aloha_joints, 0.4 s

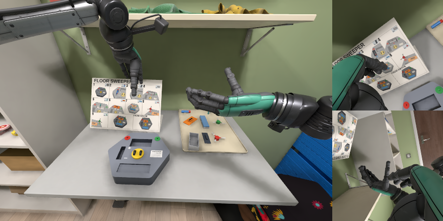R joints 113 88 -95 133 -4 14 -30, 502 -133 370, 80 44 41, -21 85 -49, 96, tips 15 -12 123, 21 106 124, 4 106 125, -13 107 122, -28 104 102. L joints 128 31 -91 86 82 -83 56, 601 81 330, 0 0 -100, -100 0 0, 96, tips 15 12 123, 21 -106 124, 4 -106 125, -13 -107 122, -28 -104 102. Torso joints 186. Base. Head -2 19. Camera 183 -4 475, 86 -4 -51, -4 -100 1
[2.234, 0.547, -1.594, 1.508, 1.424, -1.446, 0.974, 1.00, 0.015, 0.012, 0.123, 0.021, -0.106, 0.124, 0.004, -0.106, 0.125, -0.013, -0.107, 0.122, -0.028, -0.104, 0.102, 1.966, 1.529, -1.655, 2.313, -0.073, 0.249, -0.522, 1.00, 0.015, -0.012, 0.123, 0.021, 0.106, 0.124, 0.004, 0.106, 0.125, -0.013, 0.107, 0.122, -0.028, 0.104, 0.102, 0.186, 0.000, 0.000, 0.000, -0.038, 0.333]

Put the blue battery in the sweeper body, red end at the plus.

[2.234, 0.547, -1.594, 1.509, 1.424, -1.446, 0.974, 1.00, 0.015, 0.012, 0.123, 0.021, -0.106, 0.124, 0.004, -0.106, 0.125, -0.013, -0.107, 0.122, -0.028, -0.104, 0.102, 1.990, 1.503, -1.619, 2.349, 0.557, -0.321, -0.046, 1.00, 0.015, -0.012, 0.123, 0.021, 0.106, 0.124, 0.004, 0.106, 0.125, -0.013, 0.107, 0.122, -0.028, 0.104, 0.102, 0.186, 0.000, 0.000, 0.000, -0.038, 0.333]
